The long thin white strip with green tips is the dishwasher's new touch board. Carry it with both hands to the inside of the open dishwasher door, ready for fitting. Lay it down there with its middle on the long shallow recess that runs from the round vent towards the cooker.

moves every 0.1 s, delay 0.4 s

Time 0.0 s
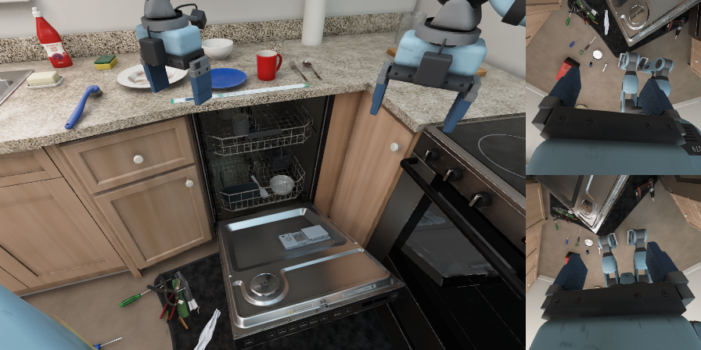C542 R554554340500600500588500452094e624522270 L458556364500600500588500452094e370487322

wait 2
L498499502
L495498504
R500500500 L492497507501499499500
L489496509502498499500e492502493
L485495511502498499500e490502492
L482495513502498499500e488505492
L479495514502498498500e486507490
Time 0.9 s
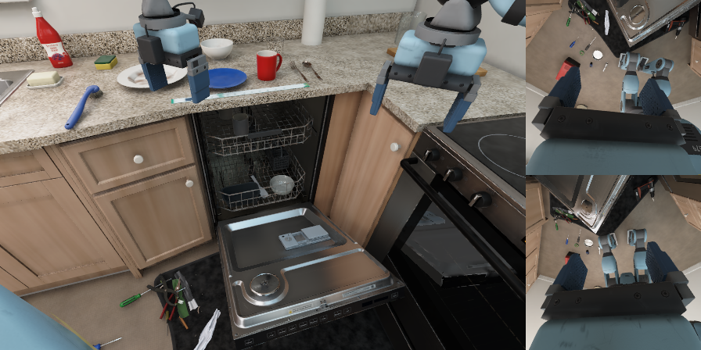C542 R554554340500600500588500452094e624522270 L456555366501600501588500453094e368488321

L476495516502498498500e484509489
L473494517502498498500e483510488
L470495518502498498500e483512488
L468497518502498498500e482515488
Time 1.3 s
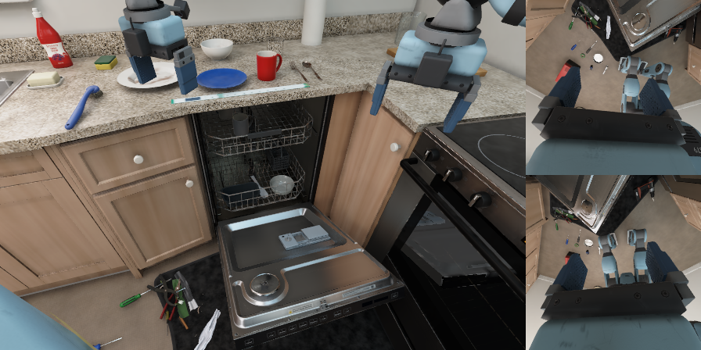C542 R554554340500600500588500452094e624522270 L448553371503600504590499456094e363490317

L466499518502498498500e481517488
L464500518502498497500e481519488
L464503517502498497500e482522489
L464506517501499497500e483525491
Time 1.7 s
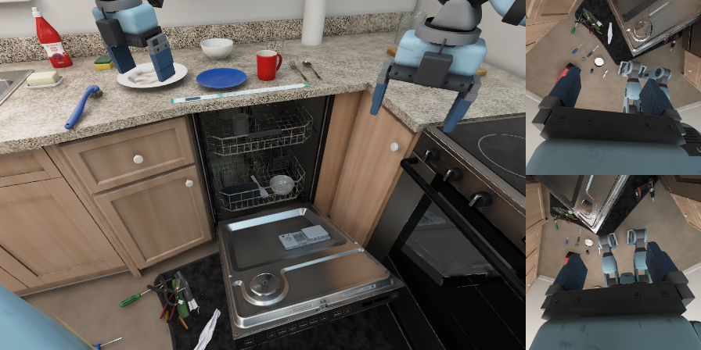C542 R554553340500600500588500452094e624522270 L435550379507600507591497458094e355496312

L464509516501500497500e484528492
L466513516500500497500e486528494
L469516515500501497500e489529497
L472519515500502497500e491531499
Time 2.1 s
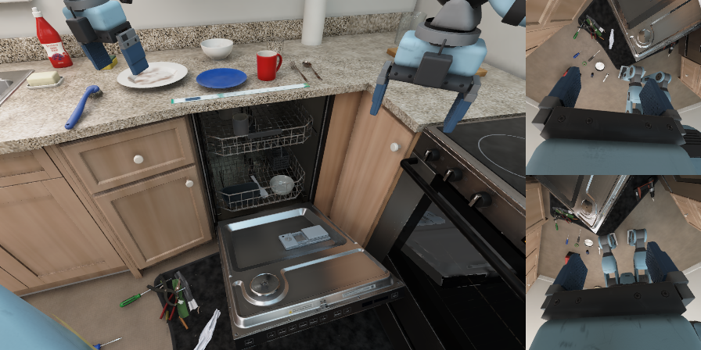C542 R554554340500600500588500452094e624522270 L419552386512599509592493460094e347506307

L476522515499503497500e494533503
L480524515499504498500e496534505
L485525515499505498500e499533508
L491526515499506498500e502531511
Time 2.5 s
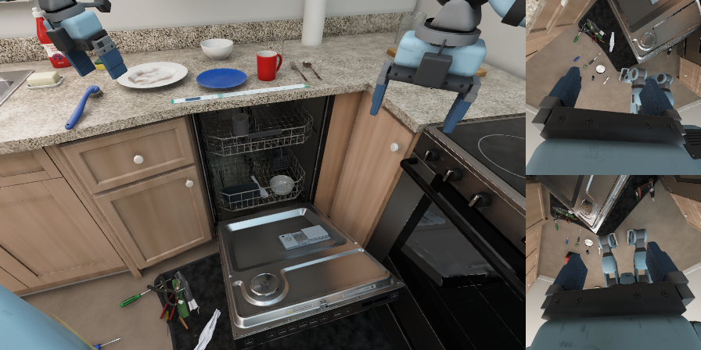C542 R554554340500600500588500452094e624522270 L405559393517598509590488459094e342519305

L496526515499507498500e504529513
L501525516499508499500e508528516
L506524517499509500500e510527518
Re500500500 L509522517499510500500e513522520
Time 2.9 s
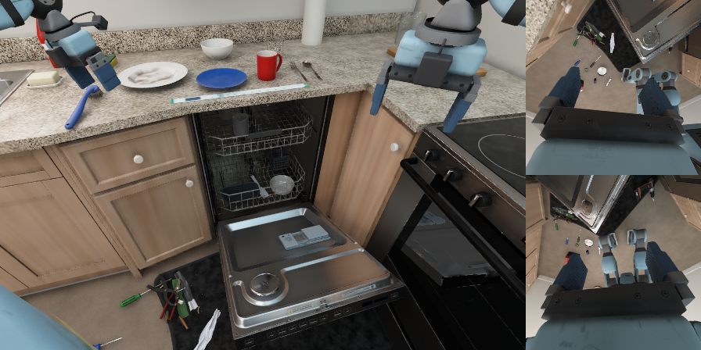C542 R554554340500600500588500452094e624522270 L399570399522597506586484452094e342534309

L513519517500511500500e514518520
L517515518500511501500e517514523
L518513518500511502500e518511522
L519509517501511503500e519509522
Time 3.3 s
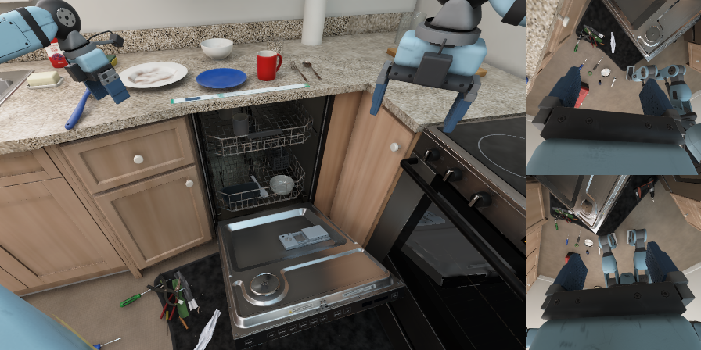C542 R554554340500600500588500452094e624522270 L400581406524597501579481441094e346545316

L520507516501511503500e519505521
L520503516501511503500e520502521
L519499516502511504500e519499519
L519497515502510504500e520496520
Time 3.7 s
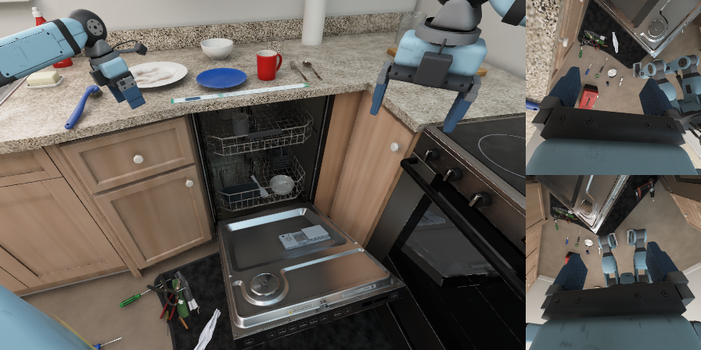C542 R554554340500600500588500452094e624522270 L408586414521598497568483428094e354550326

L518495515502509504500e519494518
L517493514502509504500e518493516
L514491512502508505500e517491515
L512491511502507505500e515492512
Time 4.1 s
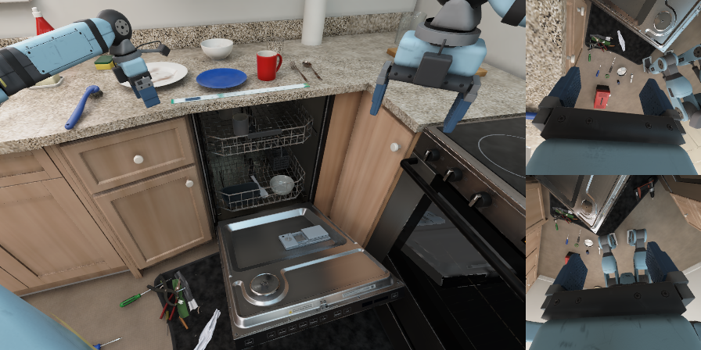C542 R554554340500600500588500452094e624522270 L418586422514599496554489417094e362550335

L512490510502507504500e514491511
L510491509502506504500e513492510
L508491508502505504500e511490509
L507492506501504503500
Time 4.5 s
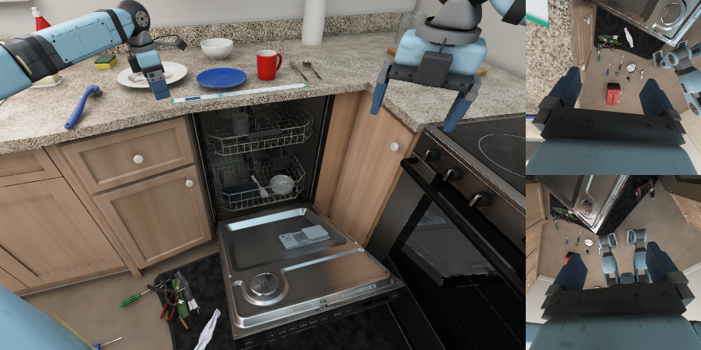C542 R554553340500600500588500452094e624522270 L424582428507600497544494411094e370547342

L505492505501503502500
L504494504501502502500
L502496503501501501500
hold
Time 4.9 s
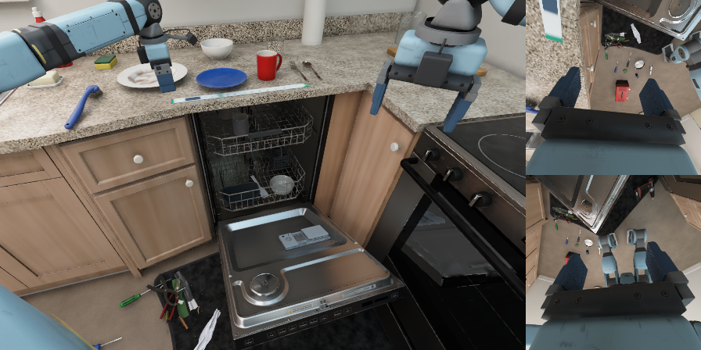C542 R554553340500600500588500452094e624522270 L427578431502600499538498408094e375543346

L500500500
L500500500
hold
hold
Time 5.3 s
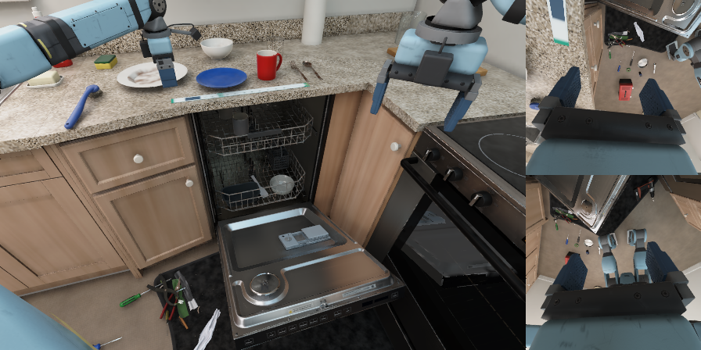C542 R554553340500600500588500452094e624522270 L428576432500600500536500407094e377542347

R499502502500503500495 L498502506500501501494
R498505505500506500490 L495505513500502501489e507497506
R496508508500509500500 L492508520500502500500
R495510510500511500491 L490510524500502500491
R494511512500513500500 L489512527500502500500
R494512513500514500495 L489514528500502500494
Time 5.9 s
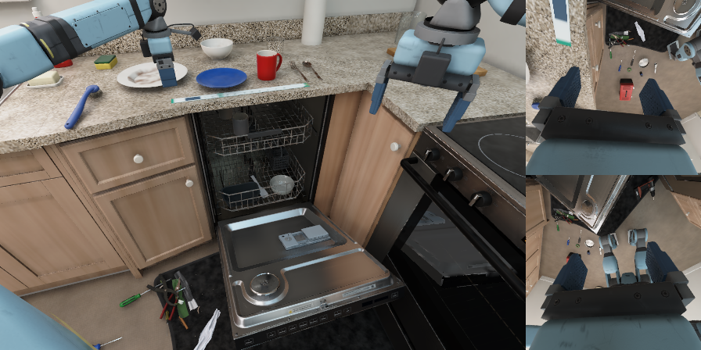C542 R554554341500600500586500448089e624523271 L427577435500600500535500406086e378542348

R494512514500515500500 L489515526501503500500
R494512513500515500495 L490515523501503501494
R495511511500513500500 L492514519
R496509509501510500495e493500505 L494512514500500500494
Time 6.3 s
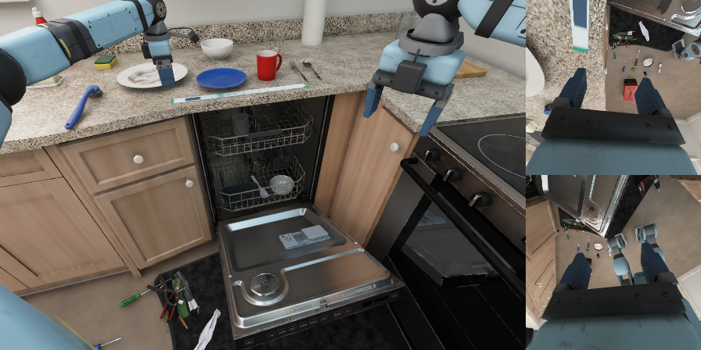C542 R552559346500600500574500433075e620525274 L422583446500600499532499405071e387543353

R497506506501507500500 L496508509
R498503504500505500495 L498505505501500500495
R499502502500503500500 L499502503
L500501501
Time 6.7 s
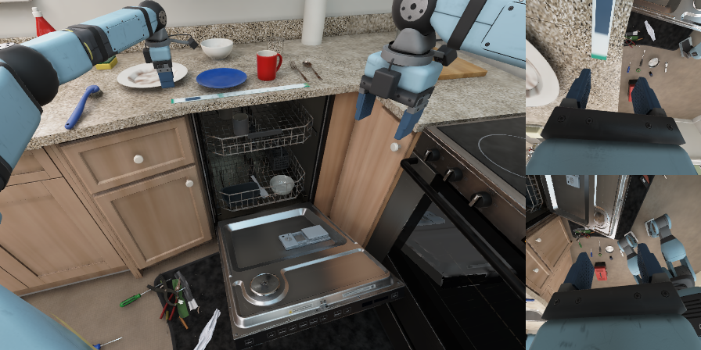C542 R549564351500600500560500420065e616526277 L418589454500600499530499405059e396545357

R500500500
L500500500
hold
hold
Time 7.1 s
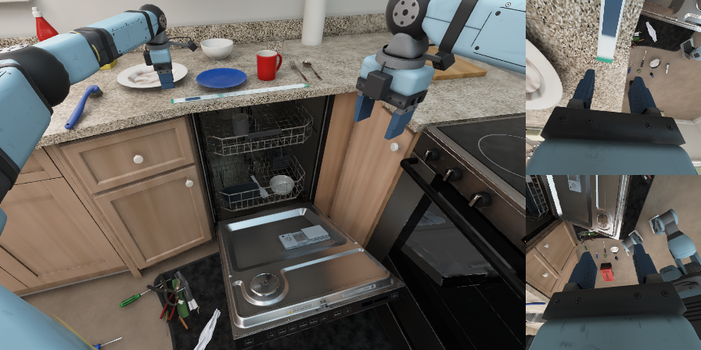C542 R549565352500600500555500417060e615526277 L418590456500600500530500405054e398545357

R499501501500501500500 L503506504500501500497
R498502502500503500500 L505512508
R498504504500505500500 L508521510
R497505505500506500500 L509527511500501500500
R497505505500505500500 L507530509
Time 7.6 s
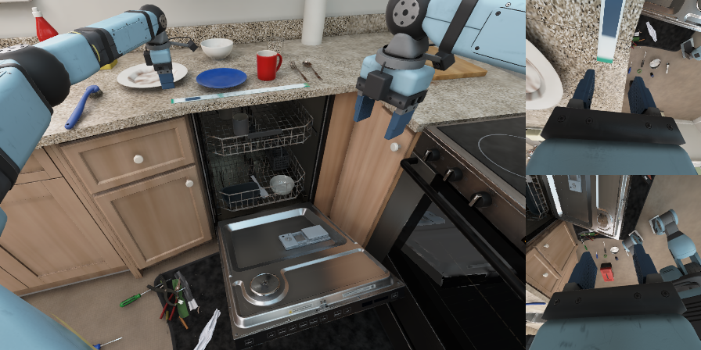C542 R549565352500600500555500416060e615526278 L418591457500600500529500404054e400546358

R498505504500505500500 L504529507500501501500
R498503503500504500500 L501521503
R498502501500502500500 L501513501
R498500500500501500500 L499506501
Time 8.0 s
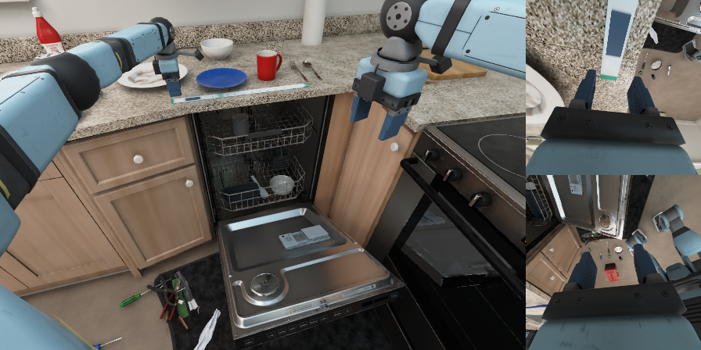C542 R547567354500600500548500412060e613527279 L421602461500600500528500404051e413550361

R499500501 L500506500
L500507501
hold
hold
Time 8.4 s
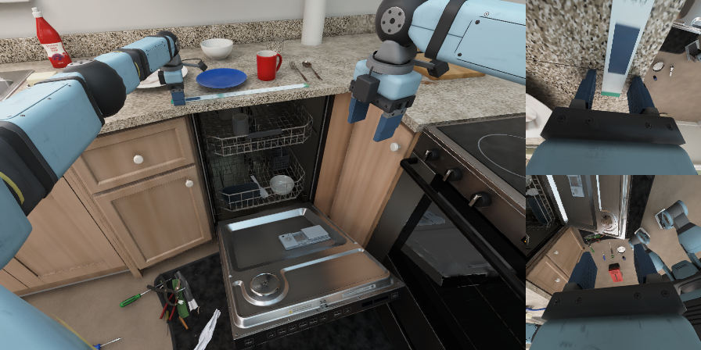C542 R547568355500600500545500410060e612528280 L422608462500600500528500404051e421553363

hold
hold
R500501502
R500502503
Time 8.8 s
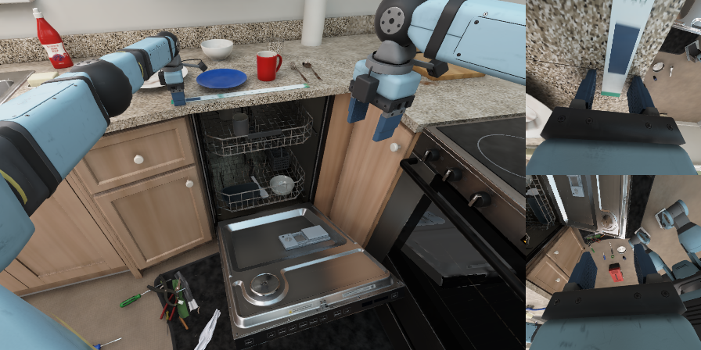C542 R546568355500600500545500410060e612528280 L422608462500600500528500404051e422552363

hold
hold
hold
L500504500
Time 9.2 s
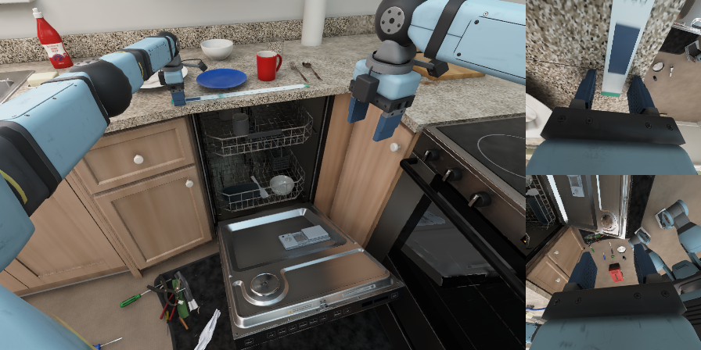C542 R547568355500600500545500410060e612528280 L422608462500600500528500404051e422552363

L500501500500500500460
L500501501500500500460
L500501501500501500460
L501501500500500500468
R500501501500501500496 L501501500500501500500
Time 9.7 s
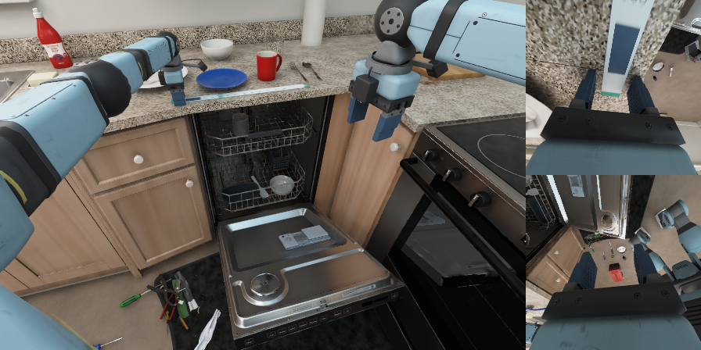C542 R547568355500600500545500410060e612528280 L422608462500600500528500404051e419552362

R498503503500504500500 L501501499500504500500
R497506505500507500500 L503501498500507500500
R494509508500510500500 L506501496500511500500
R492510511500513500500 L510501494500516500500
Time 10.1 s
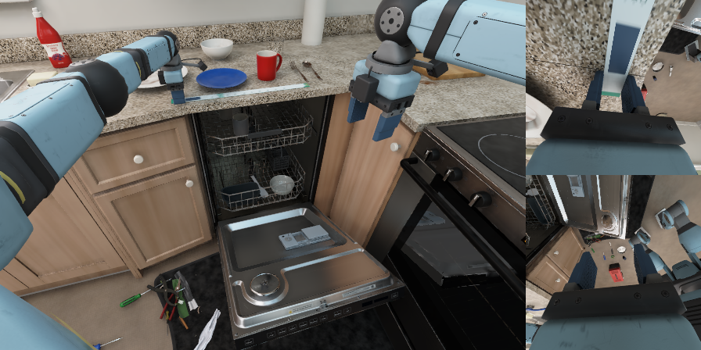C542 R547568355500600500544500410060e612528280 L422607462500600500528500404031e420552362

R491512513500516500500 L515501493499519499500e487500497
R492514513500518500500 L515501493499519499500e491498499
R491516515500518500500 L515501496499518499500
R490516515500518500500e484505508 L515501497499517500500
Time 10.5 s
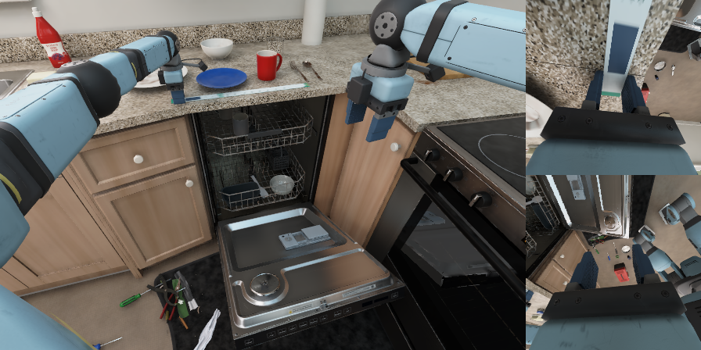C542 R545571358500600500533500406056e608530282 L422607461499600501522501402032e414553361

R489515514501518500500 L517501497500516499500
R490514515501518500500 L518501497500516499500
R491515515500518500500 L518501498500515499500
R490515515500518500500 L519501499499515499500
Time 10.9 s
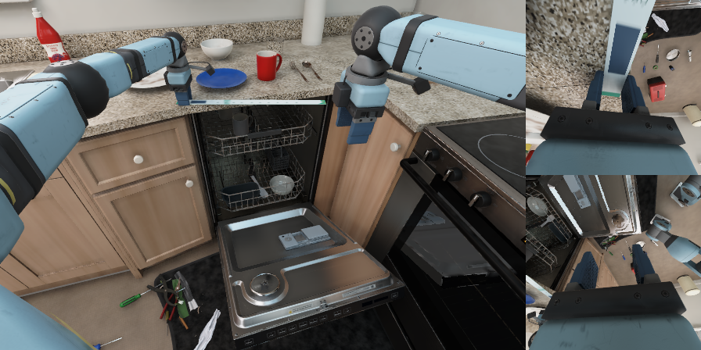C542 R541577364500600499506499400056e601533286 L429607459499600500494500400031e412552361

R490515514500518500500 L519501500499515500500
R490514514501518500500 L520501500500516500500
R491515515501518500500 L521501500500516499500
R490515515500518500500e476506507 L521501500499515499500
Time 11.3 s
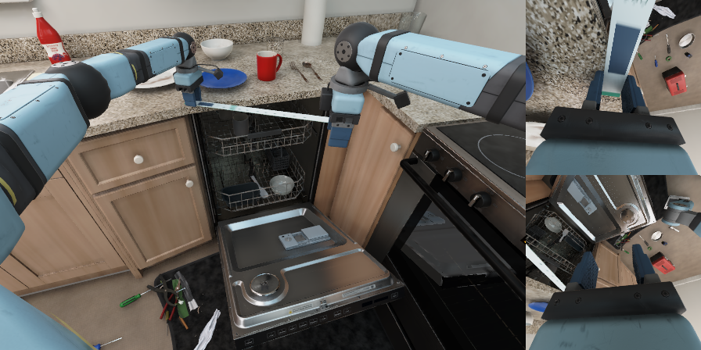C542 R536584371500600499478499402056e593537290 L437608458500600500470500405031e414553361

R490515515500518500500 L522501501499515500500
R491514514500518500500 L521501502500515500500
R492513512500516500500 L519501502500513499500
R493511510501513499500 L515501502499511499500
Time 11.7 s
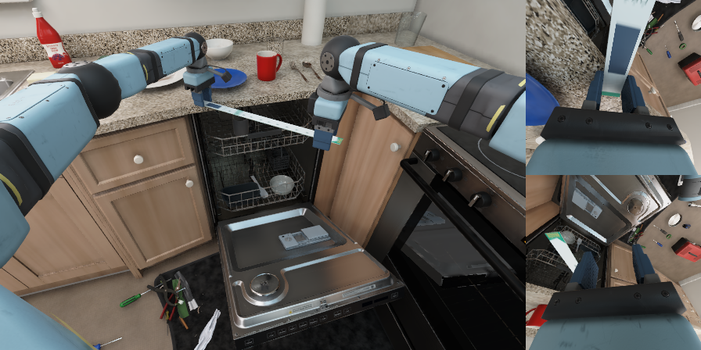C542 R531591378500600499449499414056e583540293 L447607458500600500445500416031e420553362

R495507507501508499500 L511501502499508500500
R497504505500505500500 L508501501499504500500
R499503503500503500500 L504501501500502499500
R499502501
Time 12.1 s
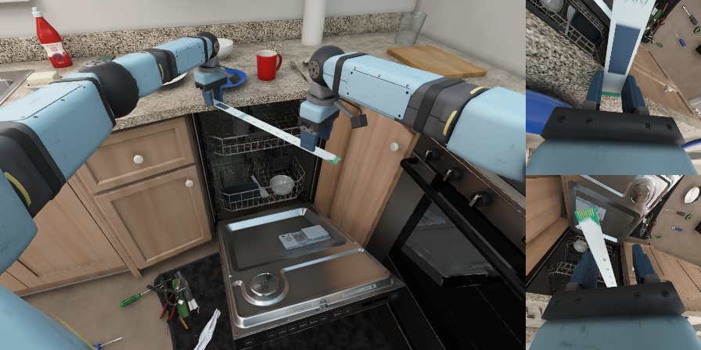C542 R528596383500600499431499427056e573544294 L454607459500600500431500428031e429553363

L500501500
L500501500499500500500
hold
hold
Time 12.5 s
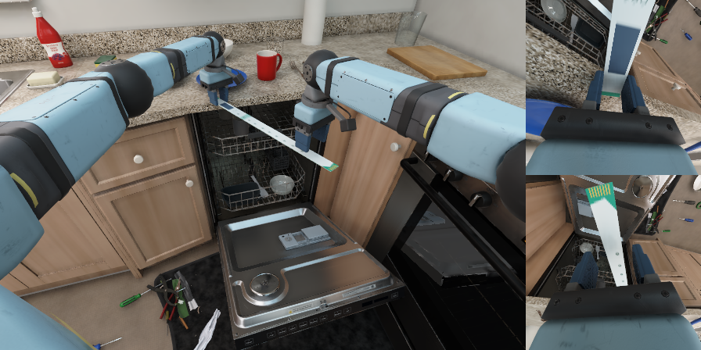C542 R527598384500600500426500433056e570545295 L457607460500600500426500432031e432553363

hold
hold
hold
R500500499
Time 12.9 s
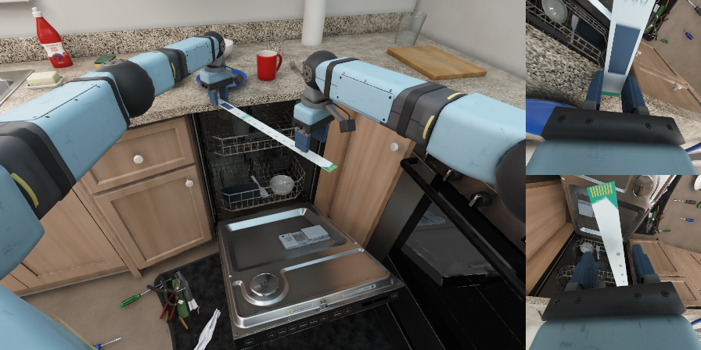C542 R526598384500600500426500432056e570545295 L457607460500600500426500432031e433553363

hold
R501500500500501500500
R501500501
hold
R500505500500500500494
R500512501
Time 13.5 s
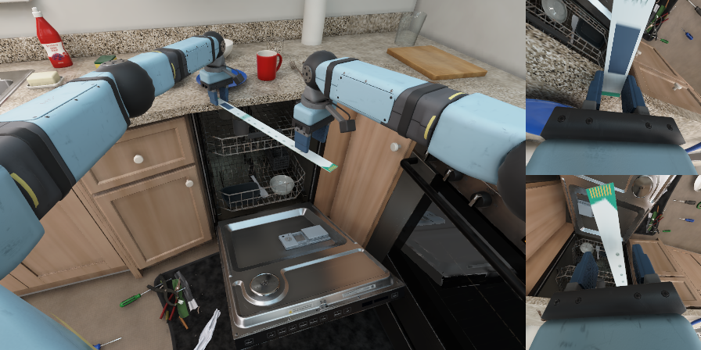C542 R526598384500600500426500432056e571544295 L457607460500600500426500432031e433553363

R500518501500499501500
R500520501
R500517500
R500512500
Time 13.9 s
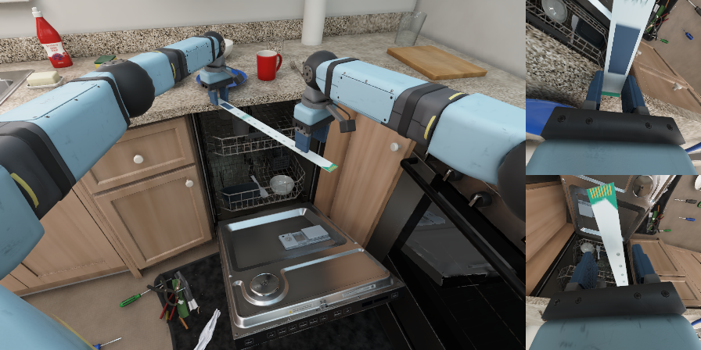C542 R527599384500600500426500433054e570546295 L457607460500600500426500433031e433553363

R500506501
hold
hold
R500500500500500500460
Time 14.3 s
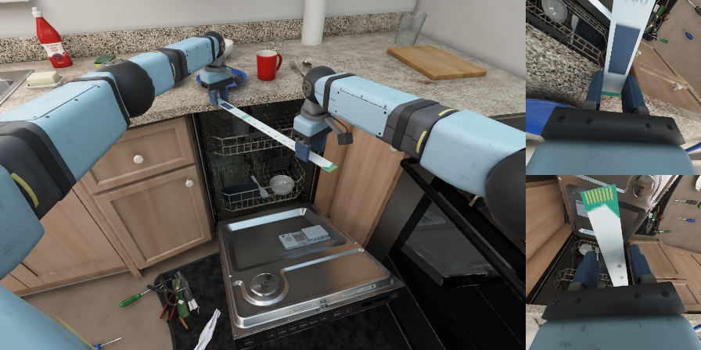C542 R527607384499600500426499432050e570550294 L457607460500600500426500432031e433553363

R500500500500500500460
R500501500500500500460
R500501500500500500490
R500500500499500500490
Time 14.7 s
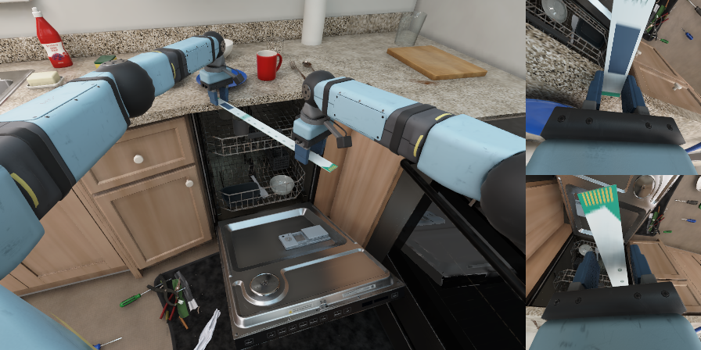C542 R527608384499600500426500432044e569551294 L457607460500600500426500432031e433553363

R500500500499500500490
hold
hold
hold
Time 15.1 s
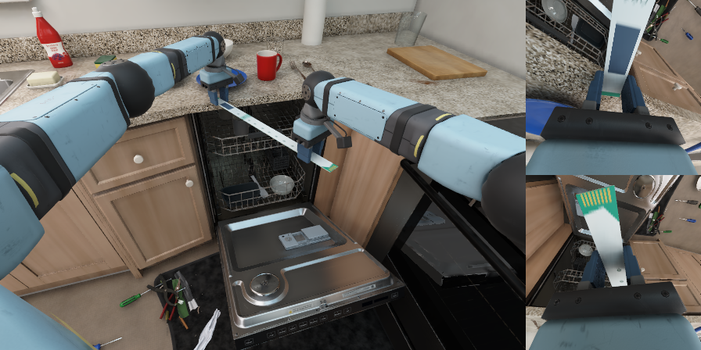C542 R527608384499600500426499432031e569551294 L457607460500600500426500432031e433553363

hold
R503497499500499499500e504495500 L500497495500499500500
R508493497500497499500e512491498 L500494489500497500500
R513491494500495500500e519492499 L499492480499495500500
R518492492500493500500 L500491472499493500500e451496494
R523495491500490501500 L500494464499491500500e448496491
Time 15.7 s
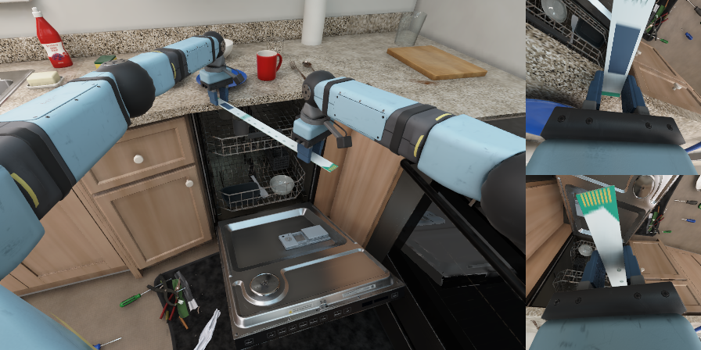C542 R527607384499600500427499432031e570550294 L457607459500600500427500432031e430553363

R527497490499489501500 L501497458499490500500e451498489
R528501489499488501500 L502500453498489500500e455501486
R529503488498488502500 L503502450498488500500e459500486
R528506489498488502500 L504505449497488500500
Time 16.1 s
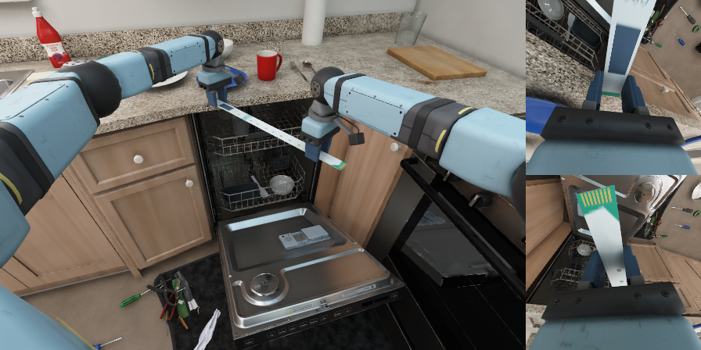C542 R533604382500600500434500425031e581547293 L457604450499600500434499425031e409551360

R527507490498488502500 L505507449497488500500
R526508491497488502500 L506508450496488501500
R524511491497488502500 L506509450496488501500
R524513492497488502500e514504493 L508511450496489501500
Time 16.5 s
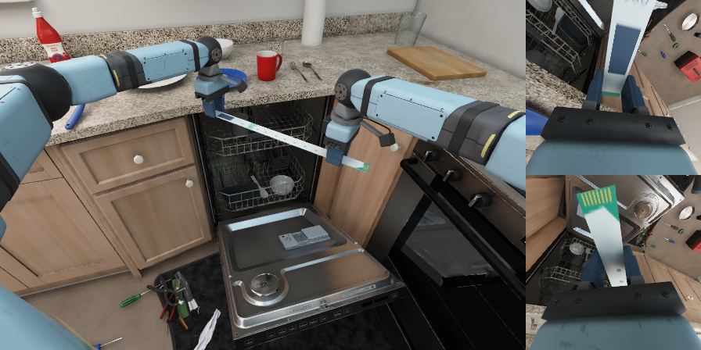C542 R548605376498600497452496413031e594547289 L458604426498600498452497413031e391551354

R522513492496489501500 L509512451495489500500
R521513493496489501500 L509514451495489500500
R520516493496489501500 L510515451495489500500
R519517494495489501500 L512515452494489501500
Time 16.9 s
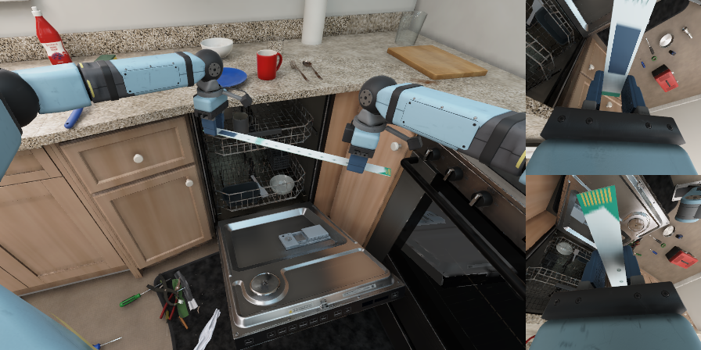C542 R557609373497600493467492406031e601550286 L461608407497600494467493406031e382552349

R518517494495489501500 L512516453494489501500
R517518494495489500500 L513517453494490500500e498505498
R516519493495490500500 L513518453494490500500e500505499
R515520493494490500500 L515519454493490500500
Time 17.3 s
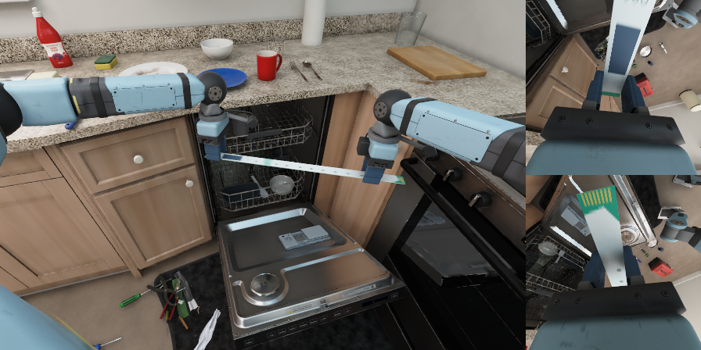C542 R566616370497599486485485402031e604554284 L465615385497599487485487402031e378556347

R515520494494490500500 L515520455493490499500
R513521494494490499500 L515520456493490499500
R512521494494490499500 L516521457493491499500
R511521495494491499500 L516520460493491499500
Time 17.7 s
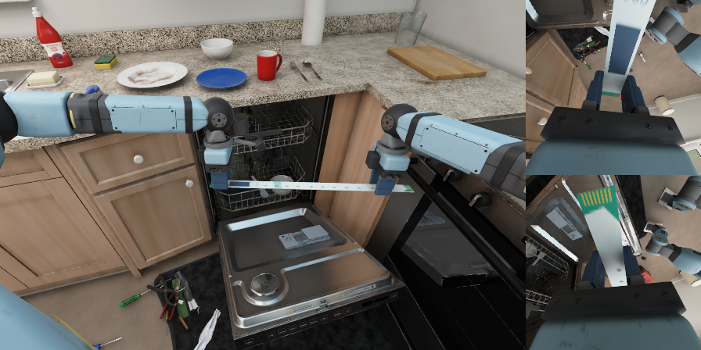C542 R574624367499597477503477403031e603559284 L471622365499598478503478402031e378559346

R510520495495492499500 L515519464494492499500
R508516496496494499500 L512516472495494499500
R506513497497495499500 L509513478495496499500e507507502
R504509498498497499500 L506509484496498500500
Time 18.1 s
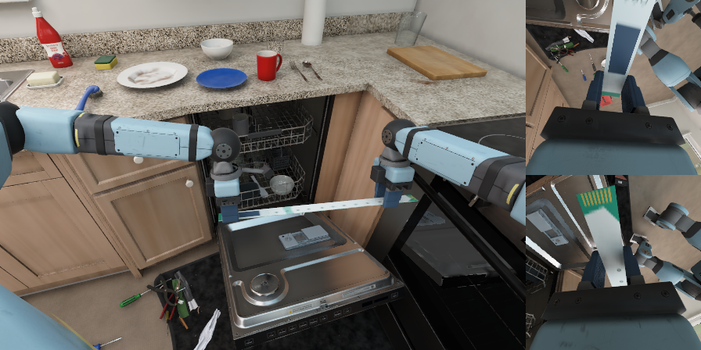C542 R579633364504595468518468407031e598564285 L478631346505595469518469407031e380565346

R503506499499498499500 L504506490498499500500
L502503495
L500501498
hold
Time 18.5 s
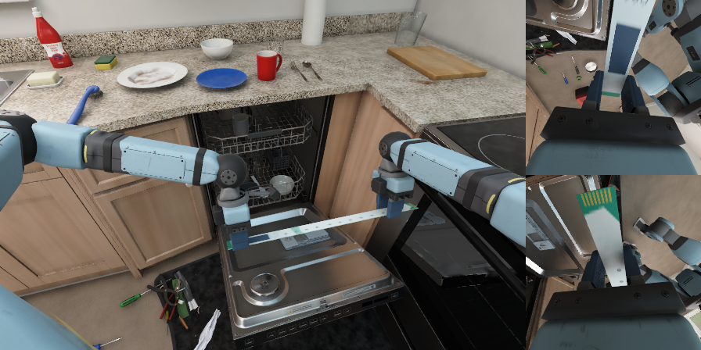C542 R582640362508592462527462412031e594568286 L484637334510593464527462411031e383569346

hold
hold
R501502501 L499503500
R501506501e499502501 L499507500e501507500
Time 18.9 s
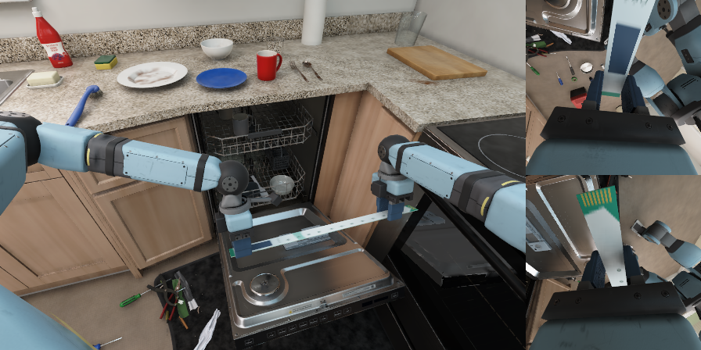C542 R583641362509592462528461412031e594568286 L485638332510592463528461412031e383570346

R501511501e501507501 L500511500e501512500
R501514501e502514500 L500515500e501516501
R501517501e501518500 L499518500e500518500
R500521501e499521500 L499522500e501521500
R501525501e497523500 L499526500e502523500
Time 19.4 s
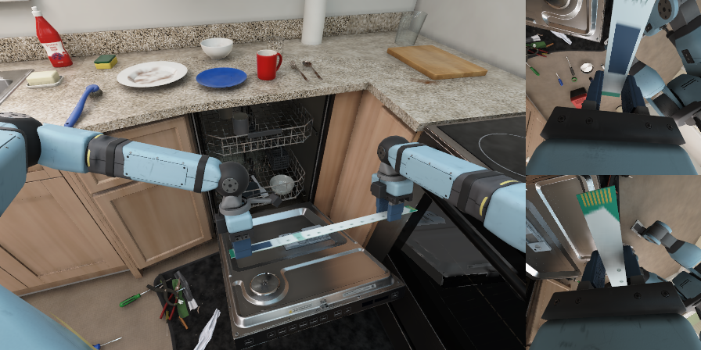C542 R583642362509592462528461412031e593567286 L485639332510592463528462412031e383570346

R501525501e498522500 L500525500e502522500
R501522500e499521500 L500523500e502521501
R501519500e501519500 L499520500e501519500
R501517501e501517500 L499518500e501518501
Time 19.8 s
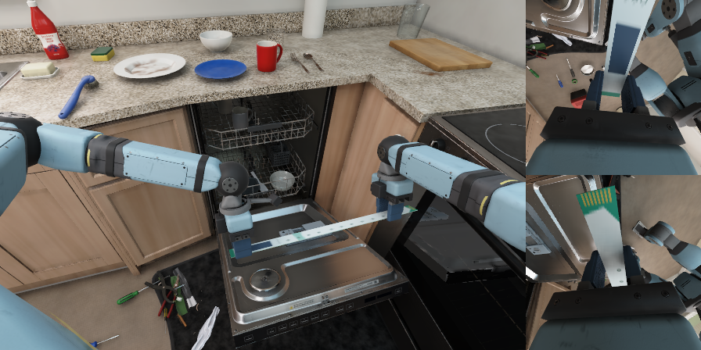C542 R582642362509592462528461412031e593568286 L484640332510592463528461412031e383570346

R501518501e501518500 L500519501e501520501
R501520501e500520500 L499521501e501521500
R500520500e500520500 L499521500e501520500
R501517501e501517500 L499518500e501518501
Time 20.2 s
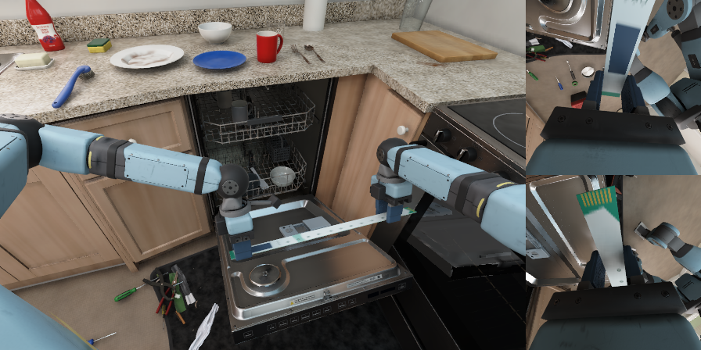C542 R583643362509592462528461412031e592567286 L485640332510592463528462412031e383569346

R501518501e501518500 L500519500e501519501
R501521501e500521500 L500522500e501521500
R501521500e501520500 L499521500e501521500
R501519500e502519500 L499519500e501520501
